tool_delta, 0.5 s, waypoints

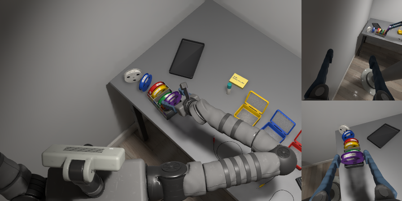R -55 1436 772, -46 65 61, 80 0 60, 81. L -810 1233 414, 34 52 78, 89 10 -45, 124. Camera 1594, -9 88 47, 99 11 0

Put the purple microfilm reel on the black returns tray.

R579575513489500509493 L500500500
